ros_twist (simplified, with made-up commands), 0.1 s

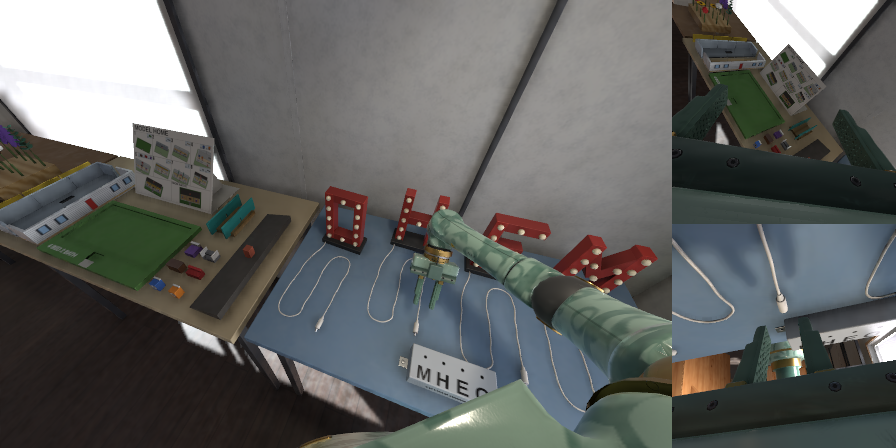R 353 -348 72, -50 37 -78, -59 -80 0, 30. L 363 445 616, 95 10 -29, 18 -96 23, 110. Base. Head -17 44. Camera 109 -24 686, 68 -21 -70, -29 -96 0

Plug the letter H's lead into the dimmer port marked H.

right_twist: {linear: {x: -0.003, y: 0.001, z: -0.012}, angular: {x: 0.00, y: 0.00, z: 0.00}}
right_gripper: {position: 0.030}
left_twist: {linear: {x: 0.000, y: 0.000, z: 0.000}, angular: {x: 0.00, y: 0.00, z: 0.00}}
left_gripper: {position: 0.110}
cmd_vel: {linear: {x: 0.000, y: 0.000}, angular: {z: 0.00}}
head: {pan: 0.00, tilt: 0.00}
